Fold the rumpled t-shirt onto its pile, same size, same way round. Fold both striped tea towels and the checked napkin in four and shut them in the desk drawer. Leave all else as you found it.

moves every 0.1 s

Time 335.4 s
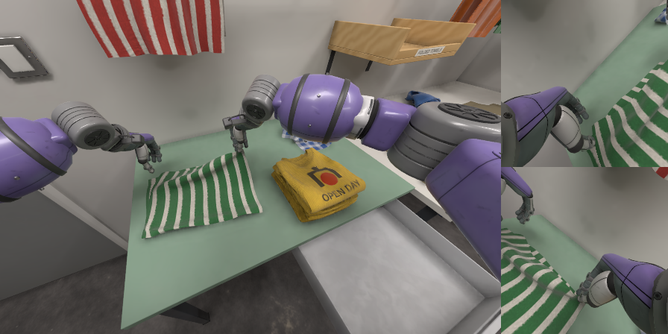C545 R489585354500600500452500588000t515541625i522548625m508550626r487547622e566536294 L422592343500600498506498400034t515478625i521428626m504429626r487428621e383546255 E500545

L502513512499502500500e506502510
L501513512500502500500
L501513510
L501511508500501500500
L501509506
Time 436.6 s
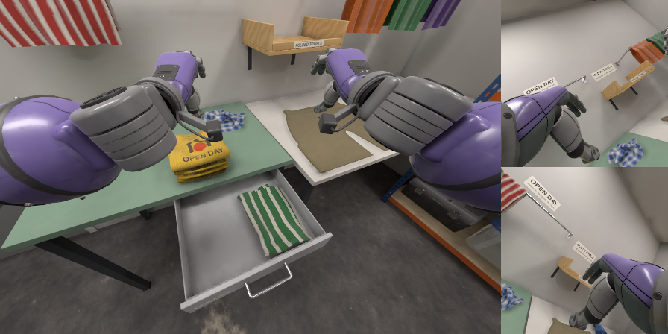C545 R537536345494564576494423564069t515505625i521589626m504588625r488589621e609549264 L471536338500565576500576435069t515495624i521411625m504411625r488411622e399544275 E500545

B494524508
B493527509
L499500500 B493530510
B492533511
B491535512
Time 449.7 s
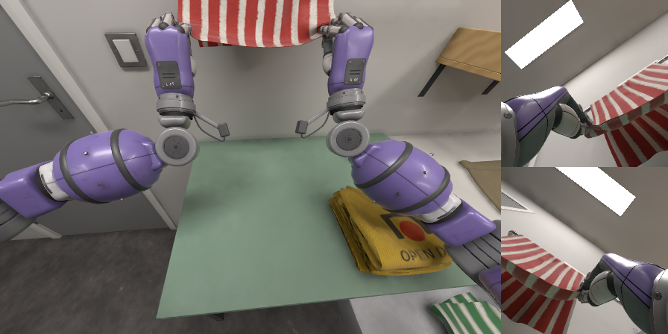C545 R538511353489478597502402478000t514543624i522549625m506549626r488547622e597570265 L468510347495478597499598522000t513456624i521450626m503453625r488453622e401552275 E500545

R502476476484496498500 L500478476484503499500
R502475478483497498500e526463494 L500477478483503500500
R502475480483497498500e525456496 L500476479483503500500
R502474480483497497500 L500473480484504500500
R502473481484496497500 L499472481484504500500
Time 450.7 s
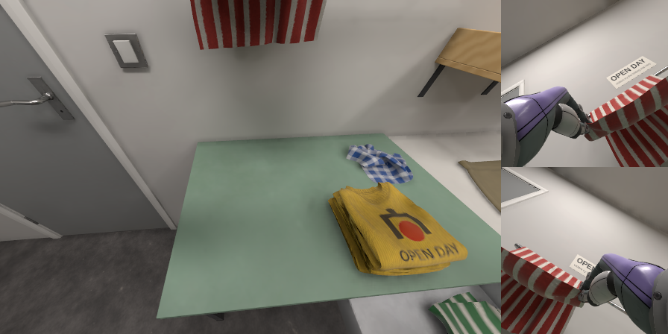C545 R539482332478534591491406533000t514544624i522549625m506550626r488547622e613530261 L467482326506534594497594466000t513454624i522449626m503452626r488453622e395522273 E500545

R500465490487495497500 L498465490487505501500
R499464491488494497500 L498464492488506501500
R498464492489494497500 L498465493489506501500e506471496
R498464495490494497500 L497464494489506501500
R498466496491494497500 L497465495490506501500
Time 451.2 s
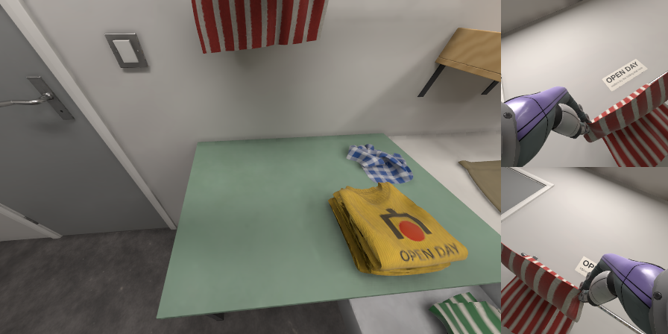C545 R539464327472554579482416551000t514544624i522549625m506550626r488547622e607513266 L466464321514554583491584447000t513454624i522449626m503452626r488453622e398506272 E500545

R498472497493495497500 L498472498492506501500
R499478498494496498500 L499479499495504501500
R499489500 L500489500498502501500
L500496500
hold
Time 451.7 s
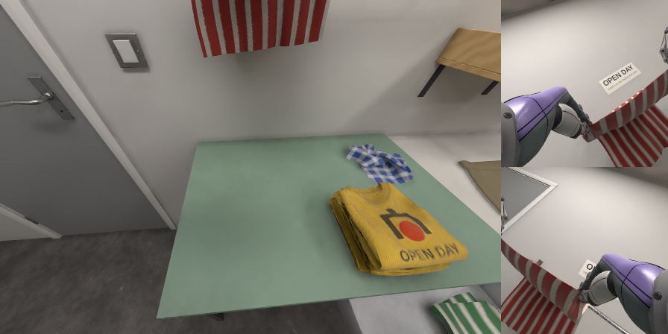C545 R538455326470562573476421557000t514544624i522549625m506550626r488547622e602505269 L466455320518561577485579440000t513454624i522449626m503452626r488453622e402500272 E500545

hold
hold
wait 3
B496500501
L500500500499500500500 B485500502
B469500505
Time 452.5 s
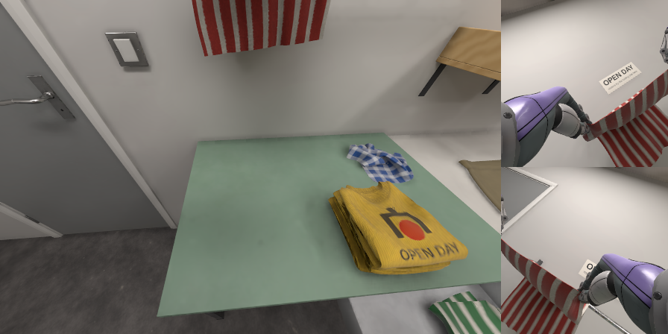C545 R538455326470561573476421557000t514544624i522549625m506550626r488547622e602505267 L466455320518561577486579440000t513454624i522449626m503452626r488453622e402500270 E500545

B455500507
B449500508
B451500508
B461500507
B479500504
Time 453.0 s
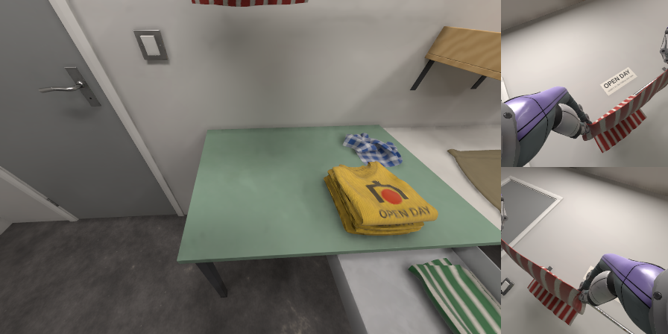C545 R538455326470561573476421556000t514544624i522549625m506550626r488547622e602506268 L466455320518561577486579440000t513454624i522449626m503452626r488453622e402500271 E500545

hold
hold
hold
hold
hold
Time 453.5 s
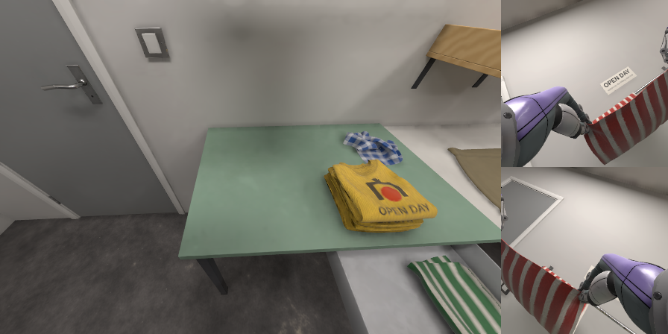C545 R538455326470561573476421557000t514544624i522549625m506550626r488547622e602506269 L466455320518562577486579440000t513454624i522449626m503452626r488453622e402500272 E500545

hold
hold
hold
hold
hold
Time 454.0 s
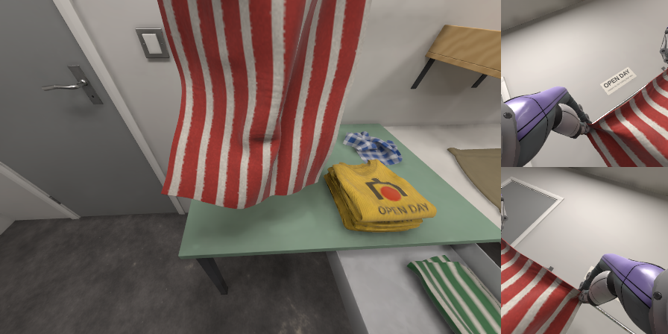C545 R538455326470561573476421556000t514544624i522549625m506550626r488547622e602506269 L466455320518562577486579440000t513454624i522449626m503452626r488453622e402500272 E500545

hold
R501499495 L500499495500501500500
R501498488499499500500 L501498489499502500500
R502496479499498499500 L501496481498502500500
R503495474498498499500 L502495476498503501500
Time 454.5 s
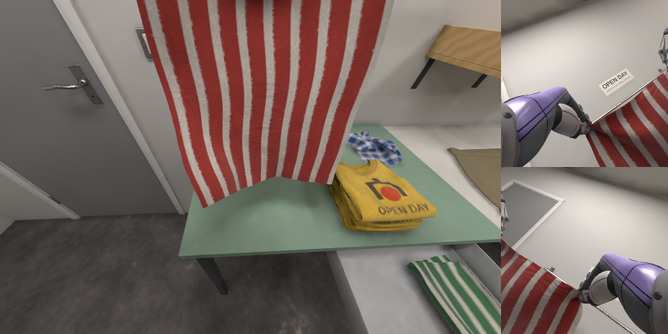C545 R538454321469562572475421557000t514544624i522549625m506550626r488547622e603505267 L466454316519563576484578439000t513454624i522449626m503452626r488453622e402498271 E500545

R504495472498498499500 L502495474498504501500
R503495472498498499500 L502495475498504500500
R503496473498498499500 L502495475498504500500
R503495472498498499500 L502495474498504501500
R503495472497498499500 L502495474498503501500
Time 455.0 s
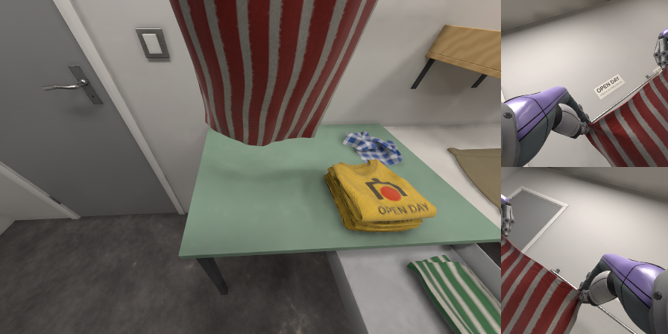C545 R540452307467565569472424558000t514544624i522549625m506550627r488547622e605501263 L468452302524565572479576438000t513454624i522449626m503452626r488453622e402494269 E500545

R503495473498498499500 L502495475498503500500
R503496478498498499500 L501496480498503500500
R502497484e503496493 L501497486
L500499493499501500500
R501500498
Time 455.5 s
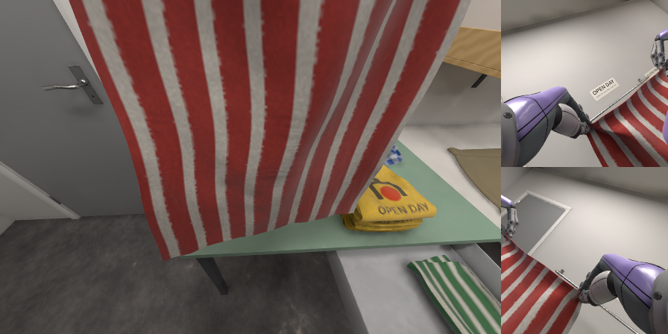C545 R541450296466567566470426559000t514544624i522549625m506550627r488547622e606498260 L469450293526567570477574437000t513454624i522449626m503452626r488453622e403490267 E500545

R500500500
L500500501
hold
hold
hold
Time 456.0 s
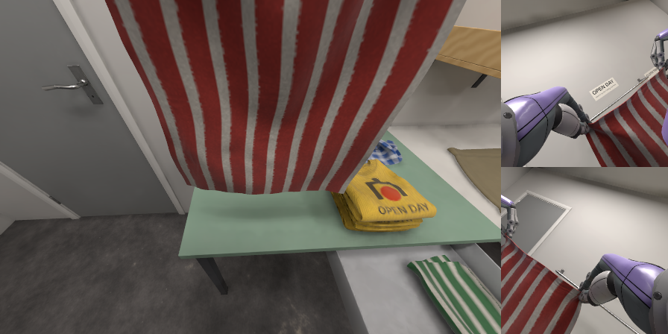C545 R541450296466567566470426560000t514544624i522549625m506550627r488547622e606498260 L469450293527567569477574437000t513454624i522449626m503452626r488453622e403490267 E500545

hold
hold
hold
hold
hold
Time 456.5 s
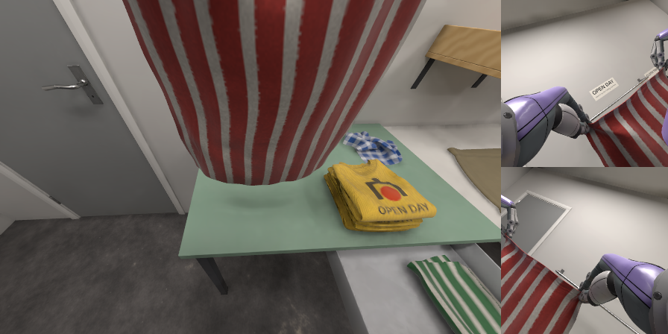C545 R541450296466567566470426560000t514544624i522549625m506550627r488547622e606498260 L469450293527567569477574437000t513454624i522449626m503452626r488453622e403490267 E500545

hold
hold
hold
hold
hold
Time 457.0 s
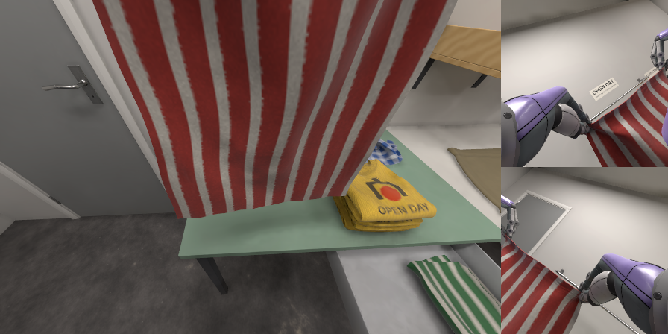C545 R541450296466567566470426560000t514544624i522549625m506550627r488547622e606498260 L469450293527567569477574437000t513454624i522449626m503452626r488453622e403490267 E500545

hold
hold
hold
hold
hold
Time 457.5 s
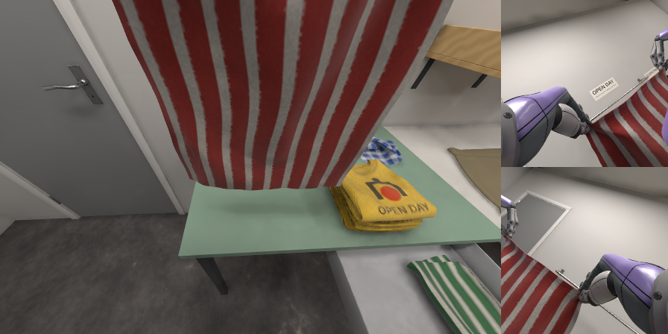C545 R541450296466567566470426560000t514544624i522549625m506550627r488547622e606498260 L469450293527567569477574437000t513454624i522449626m503452626r488453622e403490267 E500545

hold
hold
hold
hold
hold
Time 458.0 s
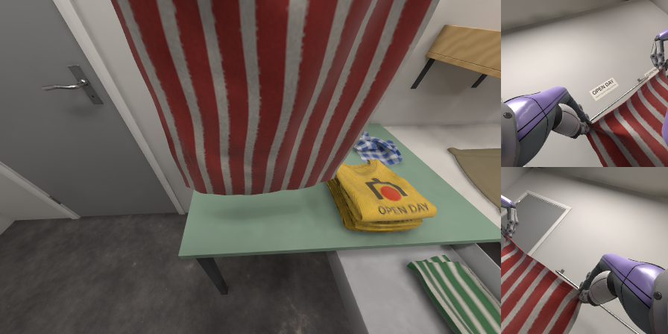C545 R541450296466567566470426560000t514544624i522549625m506550627r488547622e606498260 L469450293527567569477574437000t513454624i522449626m503452626r488453622e403490267 E500545

hold
R500501506 L499501505
R499502512 L499502512e497504500
R499503519 L499503520500499500500
R499504524500501500500 L499504524
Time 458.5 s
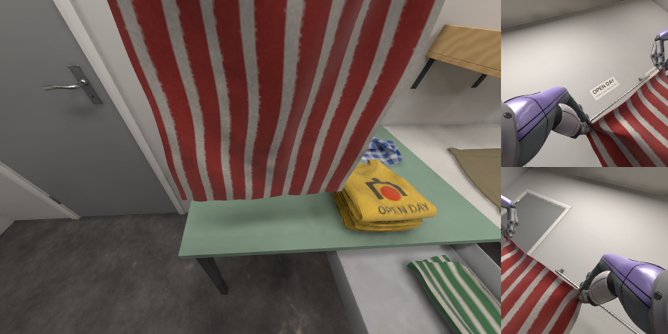C545 R541450300466567566470426560000t514544624i522549625m506550627r488547622e605499261 L468450296526567569477574437000t513454624i522449626m503452626r488453622e402492267 E500545

R499505526500502500500 L499505526500499500500
R499506527 L498506526500499500500
R498506526500501500500 L498506526
R498507526500501500500 L499506526500498500500
R498506526500502500500 L499507526
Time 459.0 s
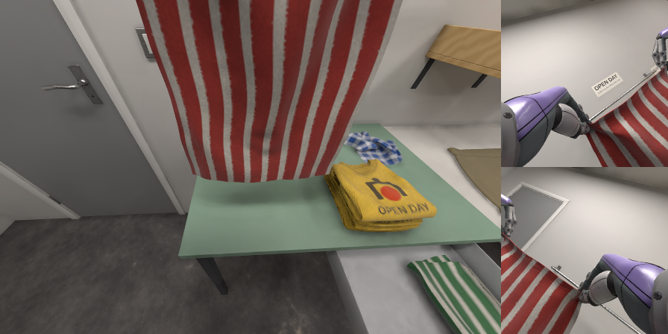C545 R540454315468567567471426561000t514544624i522549625m506550627r488547622e603502266 L468454311525567570478574436000t513454624i522449626m503452626r488453622e403497271 E500545

R499507525 L499507525501499500500
R499507526500501500500e498505505 L498507526501499500500
R499508526500501500500 L498507526500498500500
R499507525501502500500 L499508525
R498508525 L499508525500499500500
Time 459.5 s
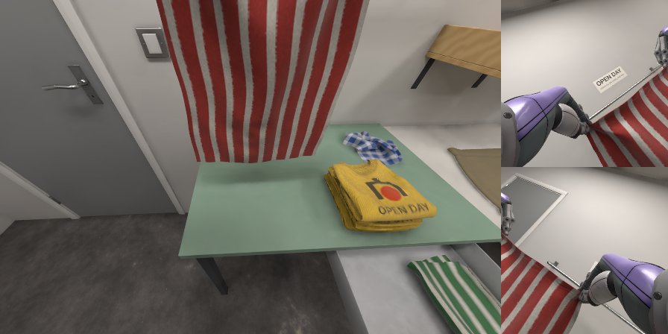C545 R539458329470567568473426561000t514544624i522549625m506550627r488547622e601505269 L467457325523567570480574436000t513454624i522449626m503452626r488453622e403502274 E500545

R498508525500501500500 L498508525500499500500
R499508526 L498508526e501506504
R499508525499501500500 L499509526500499500500
R499509525 L499509525500499500500
R499510525499501500500 L499510525499499500500
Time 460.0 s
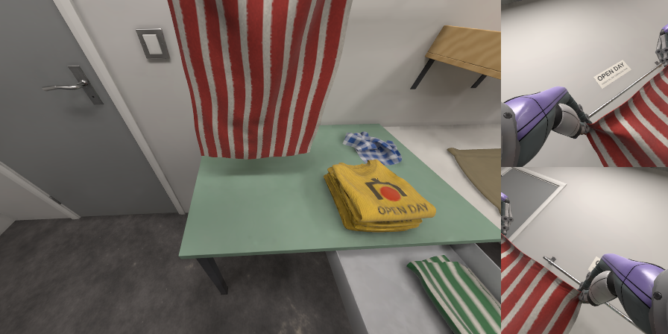C545 R538462341471568568474426562000t514544624i522549625m506550627r488547622e598508274 L466462337522567571481574435000t513454624i522449626m503452626r488453622e404506277 E500545

R498510525 L499510524499499500500
R498511525499501499500 L499511524499499501500
R499511524 L498511524
R499511523499501500500 L498511524499499500500
R499511524499501500500 L499511525499499500500
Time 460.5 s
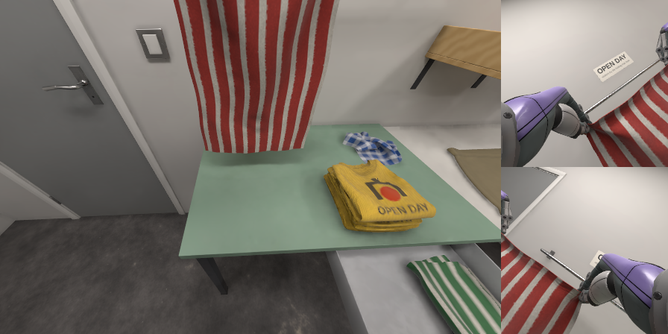C545 R538468355472569567474428564000t514544624i522549625m506550627r488547622e594511278 L465468351520569569481572433000t513454624i522449626m503452626r488453622e407510281 E500545

R499511524 L499511524
R499512524500501499500e494502505 L498512524499499500500
R498513524499501499500 L499513524
R499512522499501500500 L499513522499499501500e505503504
R499510518 L499511518e501502501
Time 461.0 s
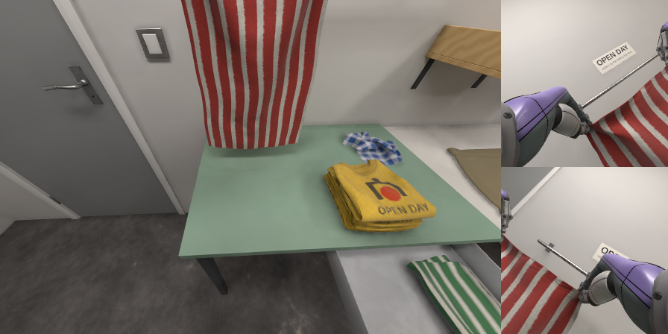C545 R537474366474571566474429566000t514544624i522549625m506550627r488547622e590512282 L465474363519570568482571432000t513454624i522448626m503452626r488453622e410513283 E500545

R499508514500501500500 L499507513e501502501
L499503507e501502501
R500503502 Le501502501
hold
hold
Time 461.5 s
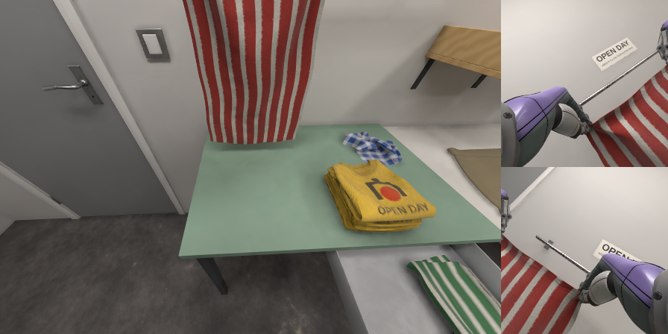C545 R537477371474571566475429566000t514544624i522549625m506550627r488547622e589513283 L464477368518571568482571432000t513454624i522448626m503452626r488453622e411514284 E500545

hold
hold
hold
hold
hold
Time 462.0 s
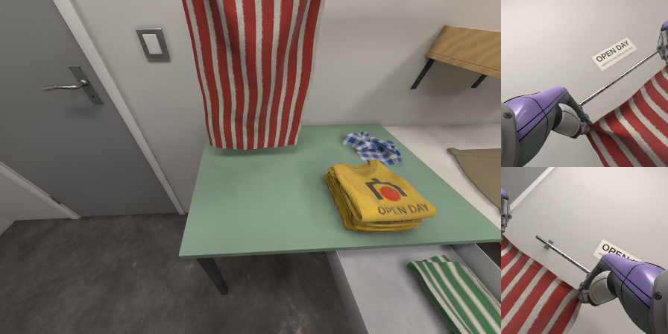C545 R536477371474571566475429566000t514544624i522549625m506550627r488547622e589513283 L464477368518571568482571432000t513454624i522448626m503452626r488453622e411514284 E500545

hold
hold
hold
hold
hold
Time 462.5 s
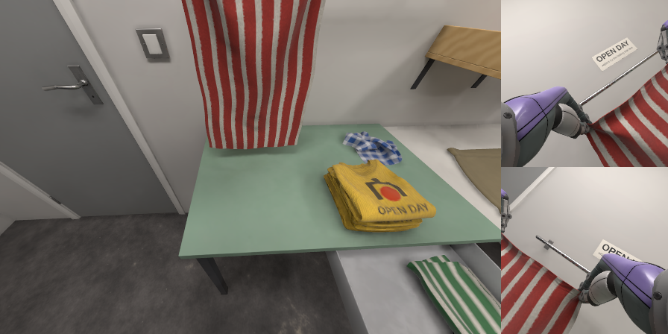C545 R537477371474571566475429566000t514544624i522549625m506550627r488547622e589513283 L464477368518571568482571432000t513454624i522448626m503452626r488453622e411514284 E500545

hold
hold
hold
hold
hold
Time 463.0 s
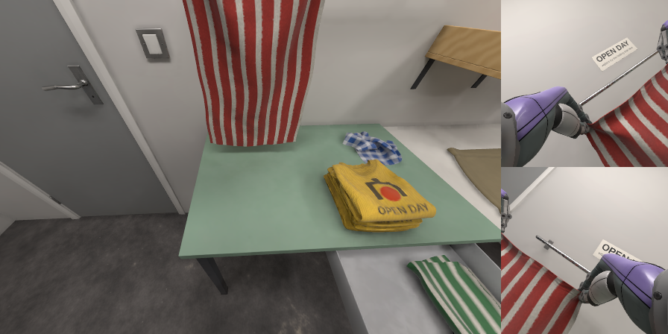C545 R537477371474571566475429566000t514544624i522549625m506550627r488547622e589513283 L464477368518571568482571432000t513454624i522448626m503452626r488453622e411514284 E500545

hold
hold
hold
hold
hold
